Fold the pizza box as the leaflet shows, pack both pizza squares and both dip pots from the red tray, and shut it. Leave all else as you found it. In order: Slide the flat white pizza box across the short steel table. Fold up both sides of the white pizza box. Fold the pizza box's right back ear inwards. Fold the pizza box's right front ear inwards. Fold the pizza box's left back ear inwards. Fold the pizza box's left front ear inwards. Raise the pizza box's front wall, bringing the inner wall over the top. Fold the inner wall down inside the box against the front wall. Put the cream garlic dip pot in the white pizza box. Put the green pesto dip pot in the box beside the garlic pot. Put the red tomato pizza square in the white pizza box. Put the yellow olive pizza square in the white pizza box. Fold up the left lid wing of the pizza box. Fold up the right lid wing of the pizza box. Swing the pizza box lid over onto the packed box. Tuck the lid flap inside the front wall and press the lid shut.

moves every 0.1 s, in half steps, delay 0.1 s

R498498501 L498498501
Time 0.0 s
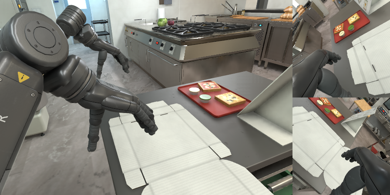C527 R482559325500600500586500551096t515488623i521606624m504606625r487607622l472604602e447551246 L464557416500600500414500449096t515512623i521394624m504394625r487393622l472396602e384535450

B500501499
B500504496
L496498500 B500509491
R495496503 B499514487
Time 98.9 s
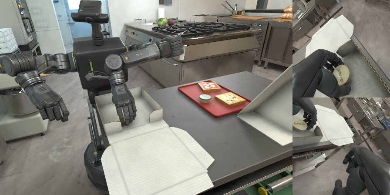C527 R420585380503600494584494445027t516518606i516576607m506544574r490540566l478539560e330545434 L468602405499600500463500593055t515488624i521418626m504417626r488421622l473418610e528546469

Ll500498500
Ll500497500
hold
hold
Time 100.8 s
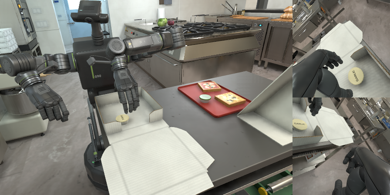C527 R420585380503600494584494445027t516518606i516576607m506544574r490540566l478539560e330545434 L475586407500600499463501593071t515497624i521410626m504410626r488410621l473411609e532539476

L613498542e577520577
L613500542e575522585
L611500543
L612500545
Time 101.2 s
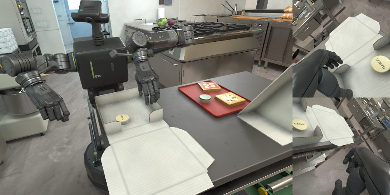C527 R420585380503600494584494445027t516518606i516576607m506544574r490540566l478539560e330545434 L495584415499600500464500593071t515497624i521410626m504410626r488410621l473411609e547541491

L612500545500502500500
L614500544
L611500543e540528588
L611500543e532526585
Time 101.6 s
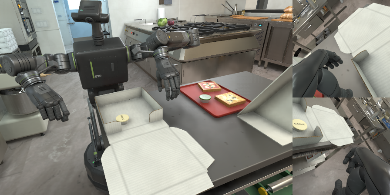C527 R420585380503600494584494445027t516518606i516576607m506544574r490540566l478539560e330546434 L517584423499600500465500594071t515497624i521410626m504410626r488410621l473411609e558547508

L611500543e526526583
L614502544502502499500e522530579
L613500542e516530573
L610502541e512528569
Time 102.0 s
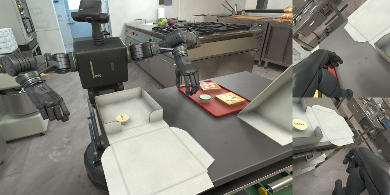C527 R420585380503600494584494445027t516518606i516576607m506544574r490540566l478539560e330545434 L538585431499600500465500594071t515497624i521410626m504410626r488410621l473411609e563552524

L610508541499500498500e507526564
L594522536
L564540527
L533542514
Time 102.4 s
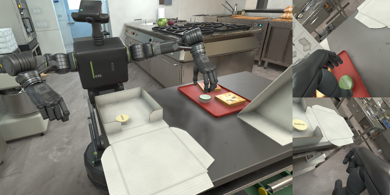C527 R420584380503600494584494445027t516518606i516576607m506544574r490540566l478539560e330545434 L558587438500600500466500594071t515497624i521410626m504410626r488410621l473411609e564557537

L513526507
hold
hold
hold
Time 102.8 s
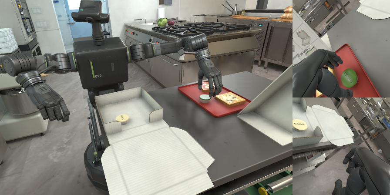C527 R420585380503600494584494445027t516518606i516576607m506544574r490540566l478539560e330545434 L563592440500600500466500594071t515497624i521410626m504410626r488410621l473411609e564560540

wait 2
L496496500
hold
L496496500
hold
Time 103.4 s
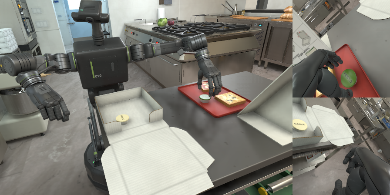C527 R420585380503600494584494445027t516518606i516576607m506544574r490540566l478539560e330545434 L562592440500600500466500594071t515497624i521410626m504410626r488410621l473411609e564560540

hold
L498524501
L498548501
L498556501
L498540501
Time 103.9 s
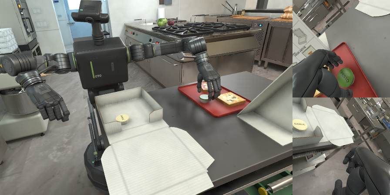C527 R420585380503600494584494445027t516518606i516576607m506544574r490540566l478539560e330545434 L562598440500600500466500594071t515497624i521410626m504410626r488410621l473411609e564561540

L498520501
hold
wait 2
Lt500494500i500504500m500505500r500506500l500504500
Lt500488500i500510500m500511500r500511500l500509500
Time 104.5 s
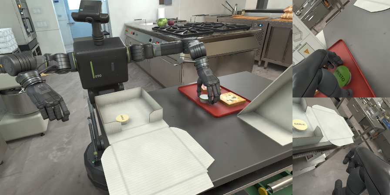C527 R420585380503600494584494445027t516518606i516576607m506544574r490540566l478539560e330545434 L562602439500600500466500594071t515497624i521410626m504410626r488410621l473411609e564562541

Lt500487500i500511500m500512500r500512500l500509500
Lt500489500i500511500m500512500r500512500
Lt500490500i500512500m500512500r500511500l499507499
Lt500492500i500506500m500506500r500505500l499502499
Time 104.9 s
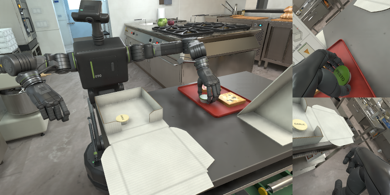C527 R420585380503600494584494445027t516518606i516576607m506544574r490540566l478539560e330545434 L562602439500600500466500594047t515484624i521422626m504422626r488423622l473421610e564562541

Lt500501500i500501500m500501500r500504500l500504500
Lt500495499i500501499m500500499l500503500
Lt500491498i499504498m500502498
Lt500489498i499505499
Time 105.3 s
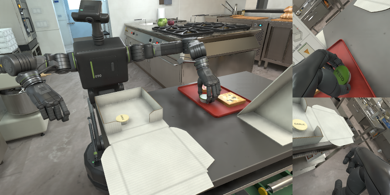C527 R420585380503600494584494445027t516518606i516576607m506544574r490540566l478539560e330545434 L562602439500600500466500594043t515483625i521425626m504425626r488430622l472426609e564562541

Lt501489498i499507499m500506499r500501500l500501500
L498492501r500502500l500502500
L498484501i500508499
L498472501t500490499i500507499
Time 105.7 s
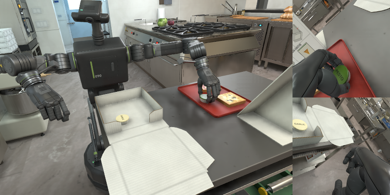C527 R420585380503600494584494445027t516518606i516576607m506544574r490540566l478539560e330545434 L562602440500600500466500594040t516481624i521426625m504425626r488431622l472429609e564562540

L499458503
L499444503
L498448501
L498468501
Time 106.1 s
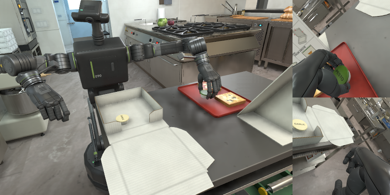C527 R420585380503600494584494445027t516518606i516576607m506544574r490540566l478539560e330545434 L562595440500600500466500594040t516481624i521426625m504426626r488432622l472430609e564561540

hold
hold
hold
L477470494
Re502502499 L453444484e497472470
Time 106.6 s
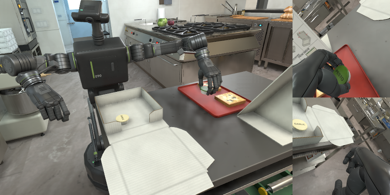C527 R420585380503600494584494445027t516518606i516576607m506544574r490540566l478539560e330545434 L562592440500600500466500594040t516481624i521426625m504426626r488432622l472430609e564560539

L417444472e497464452
L395470465e490464439
L381492459e491470428
L378494458500498500500e486470419
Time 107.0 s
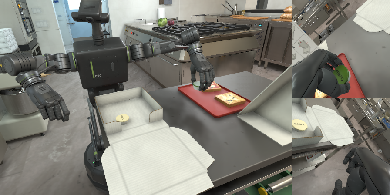C527 R420585380503600494584494445027t516518606i516576607m506544574r490540566l478539560e330546434 L550584435500600500466500594040t516481624i521426625m504426626r488432622l472430609e564555532

L375494458t499489498e481468413
L376494459e474468409
L378496458e464466403
L378496458500498500500e458462404
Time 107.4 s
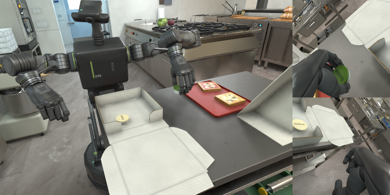C527 R420584380503600494584494445027t516518606i516576607m506544574r490540566l478539560e330546434 L527583427500600500465500594040t515481624i521426625m504426626r488432622l472430609e560549516

L378494458
L378492458
L376496459
L384502460498498501500e429478409
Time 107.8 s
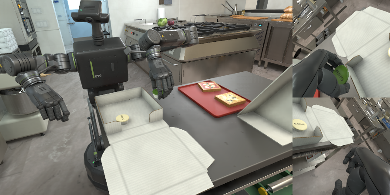C527 R420585380503600494584494445027t516518606i516576607m506544574r490540566l478539560e330546434 L504583418500600500464500593040t515481624i521426625m504426626r488432622l472430609e551542497

L398530466e437490420
L422560473
L457580487
L485580497
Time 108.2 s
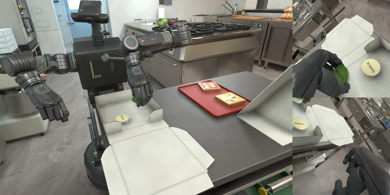C527 R420585380503600494584494445027t516518606i516576607m506544574r490540566l478539560e330546434 L483590411500600500463500593040t515481624i521426625m504426626r488432622l472430609e538542480

L501564502
L502544504
L501522502
L499506503500500500500t500492499i500504500m501504499
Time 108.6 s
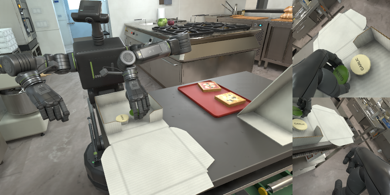C527 R420585380503600494584494445027t516518606i516576607m506544574r490540566l478539560e330546434 L482601410500600500463500593040t515481624i521426625m504426626r488432622l472430609e539547478

Lt500497500i500501500m500501500
Lt500501500i500499500m500499500r500499500l500499500
Lt500501500i500499500m500499500r500498500l500498500
Lt500502500i500498500m500498500r500497500l500497500
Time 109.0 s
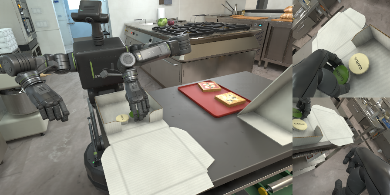C527 R420585380503600494584494445027t516518606i516576607m506544574r490540566l478539560e330546434 L482602410500600500463500593043t515483624i521425625m504424626r488431622l472429609e539547478

Lt500502500i500498500m500498500r500497500l500497500
Lt500505500i500495500m500494500r500493500l500493500
Lt500510500i500490500m500490500r500487500l500483500
Li500490500m500491499r500487500l501486500
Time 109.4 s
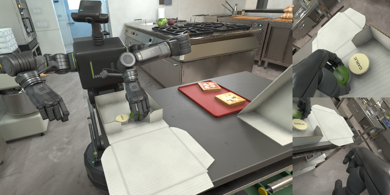C527 R420585380503600494584494445027t516518606i516576607m506544574r490540566l478539560e330546434 L482602410500600500463500593048t515485624i521422626m504422626r488427622l472425609e539547478

Lr500489500l501492499
Ll501498499
hold
hold
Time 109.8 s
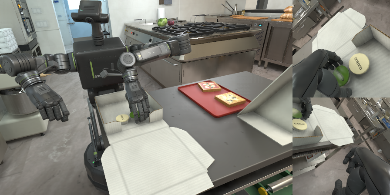C527 R420585380503600494584494445027t516518606i516576607m506544574r490540566l478539560e330546434 L482602410500600500463500593065t515494624i521413626m504413625r488413622l473411609e539547478

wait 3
L504500503
hold
hold
L502498504
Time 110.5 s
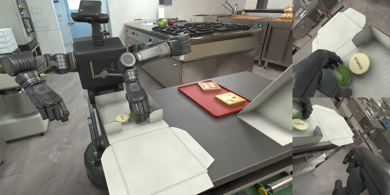C527 R420585380503600494584494445027t516518606i516576607m506544574r490540566l478539560e330546434 L482602410500600500463500593066t515494624i521413626m504413625r488412622l473410609e539547478

hold
hold
L502458504t500505500i500495500m500495500r500494500l500495499e496478505
L507420505t500511500i500489500m500489500r500489500l499491497e500456518
L526396518500502500500t500515499i500485499m500484500r500488500l499488495
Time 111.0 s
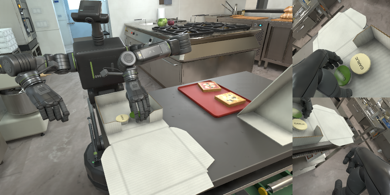C527 R420585380503600494584494445027t516518606i516576607m506544574r490540566l478539560e330546434 L482599411500600500463500593071t515496624i521410626m504410625r488409622l473407608e539547479

L548410535500504500500t500514498i500487498m500486500r500489500l499490495
L576442553500508500500r500492500
L595470563500510500500r500494500
L603492570501510502500
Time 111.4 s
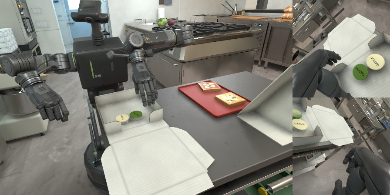C527 R420585380503600494584494445027t516518606i516576607m506544574r490540566l478539560e330546434 L492584417500600500466501594096t515512623i521395624m503394625r488395622l472397603e545540488

L603498570501510502500e566530612
L601500571500510500500e558532617
L603498570500510500500e547536618
L601500571502510499500e540544617
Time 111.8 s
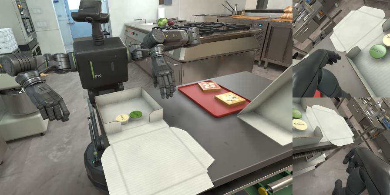C527 R420585380503600494584494445027t516518606i516576607m506544574r490540566l478539560e330546434 L512584430500600499473501596096t515513623i521395624m503394625r487393622l472397603e558545509

L602500568502510499500e529546614
L600500569500510500500e517542613
L601500571500510500500
L601500571500510500500
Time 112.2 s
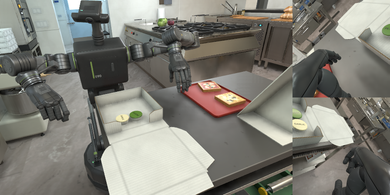C527 R420585380503600494584494445027t516518606i516576607m506544574r490540566l478539560e330546434 L531584443500600500479500598096t515513623i521395624m503394625r487393622l472397603e564554532

L603500570502510499500
L602500568502510499500
L602498568500510500500
L600500569500510500500
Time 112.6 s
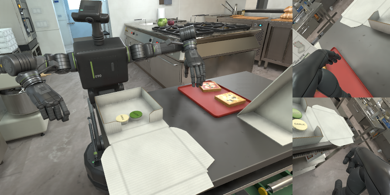C527 R420585380503600494584494445027t516518606i516576607m506544574r490540566l478539560e330546434 L550584456500600500486500599096t515513623i521395624m503394625r487393622l472397603e563562550

L600502569500510500500
L600506569500510500500
L594514566500510500500
L573532552501508497500
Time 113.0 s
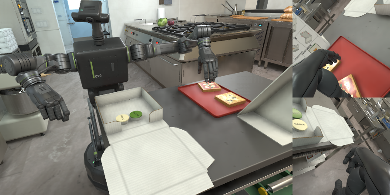C527 R420585380503600494584494445027t516518606i516576607m506544574r490540566l478539560e330546434 L569585469499600500492500600096t515513623i521395624m503394625r487393622l472397603e560567563

L545546533e490518528
L517538516e495512516
L505518504500500500500e498508505
Le501500502
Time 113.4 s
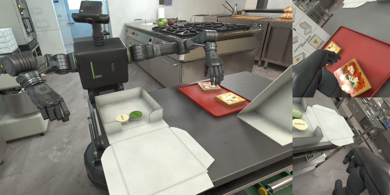C527 R420585380503600494584494445027t516518606i516576607m506544574r490540566l478539560e330546434 L578593475500600500495500600096t515513623i521395624m503394625r487393622l472397603e558570568

hold
hold
hold
Li498500500m500512501r500506501l500499500
Li496500500m501543488r500531498l502517506
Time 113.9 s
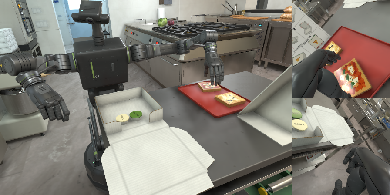C527 R420585380503600494584494445027t516518606i516576607m506544574r490540566l478539560e330546434 L578593474500600500495500600096t515513623i521395624m503394625r487393622l472397603e558570568

Li495500500m502558464r501561475l505548500
Li496500500m502544455r502558449l507562474
Lm502520466r499532449l505544453
Ll502516459
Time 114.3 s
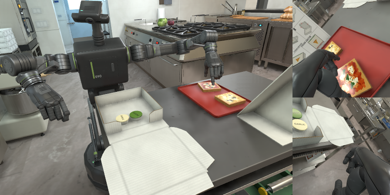C527 R420585380503600494584494445027t516518606i516576607m506544574r490540566l478539560e330546434 L578593474500600500495500600074t515513623i516394624m505452593r489453598l477445602e558570568

Lm500502493r501500494l500501480
Lm500500495r501500498
Lr501500498l501500498
hold
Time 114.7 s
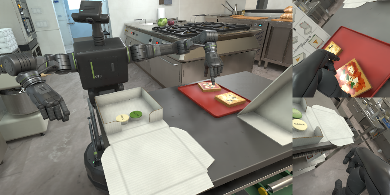C527 R420585380503600494584494445027t516518606i516576607m506544574r490540566l478539560e330546434 L578593474500600500495500600072t515513623i516394624m506456576r490460569l478462561e558570568

hold
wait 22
L499524503
L501550502
L501558502
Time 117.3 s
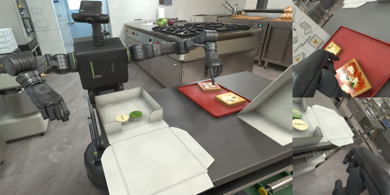C527 R420585380503600494584494445027t516518606i516576607m506544574r490540566l478539560e330546434 L578594474500600500495500600072t515513623i516394624m506456575r490460567l479461560e557570569

L500542500
L498522501
hold
hold
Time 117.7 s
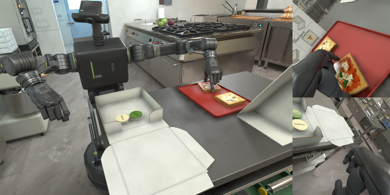C527 R420585380503600494584494445027t516518606i516576607m506544574r490540566l478539560e330546434 L578603474500600500495500600072t515513623i516394624m506456575r490460567l479461560e556571571

hold
Lt500488502i499505502
Lt500484502i499511502
Lt501483497i500512501
Lt500487492i500510500
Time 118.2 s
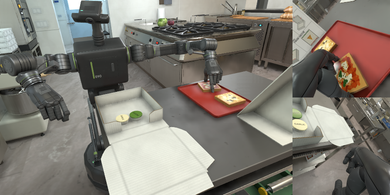C527 R420585380503600494584494445027t516518606i516576607m506544574r490540566l478539560e330546434 L578603474500600500495500600061t515504624i515400625m506456575r490460567l479461560e556571571

Lt501487485
Lt501489486i500511491
Li500514486
Lt500495496i501514484
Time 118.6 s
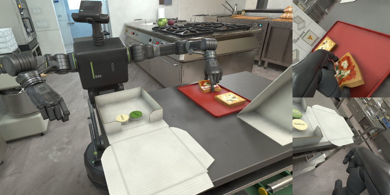C527 R420585380503600494584494445027t516518606i516576607m506544574r490540566l478539560e330546434 L578603474500600500495500600040t516488611i515408624m506456575r490460567l479461560e556571571

Li501505499
Lt500493498i501505503m500500498r500500498l500499498
Lt500489497i501508501m500500497r500500497l500500497
Li501511497m500500497l501500497
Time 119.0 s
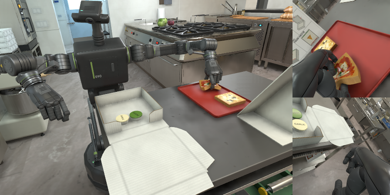C527 R420585380503600494584494445027t516518606i516576607m506544574r490540566l478539560e330546434 L578603474500600500495500600031t516483607i515418615m506456574r490460566l479461560e556571571

Lm500500497r500500497l501500497
Lm500500497r500500497
Lm500500497l500500498
Lt501498500m500500497r499500497l500500498
